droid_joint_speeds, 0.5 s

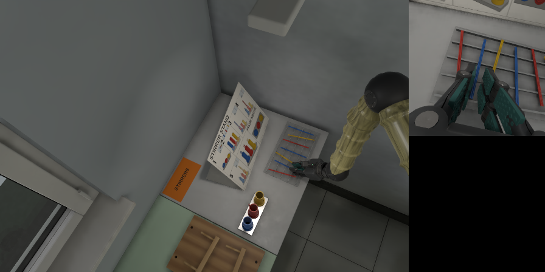R joints 112 43 -10 113 -32 43 -12, 589 -548 38, 64 -3 -76, -5 -100 0, 15. Torso joints 802. Base. Camera 528 32 1467, 33 -34 -88, -86 -49 -13

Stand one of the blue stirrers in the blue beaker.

[-0.01, 0.00, 0.00, 0.00, 0.01, 0.02, -0.01, 1.00, 0.000, 0.000, 0.000, 0.000]
